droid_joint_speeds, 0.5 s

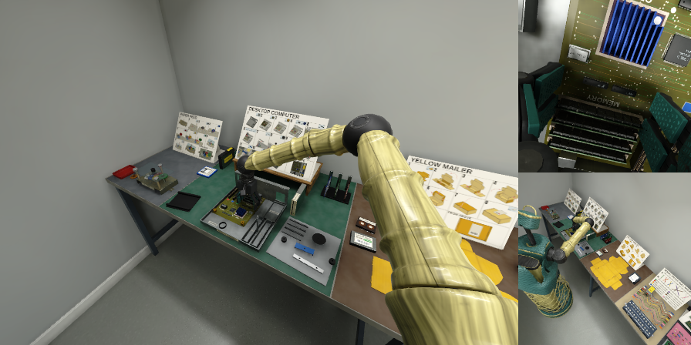R joints 105 21 49 83 -69 -58 -90, 846 -85 41, 1 0 -100, 63 77 0, 87. Torso joints 722. Base. Head -10 35. Camera 132 -16 728, 81 -14 -57, -17 -98 0

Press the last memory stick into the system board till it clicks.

[0.06, 0.02, 0.02, 0.05, 0.01, -0.04, 0.02, 0.31, 0.001, 0.000, 0.000, 0.000, 0.00, 0.00]
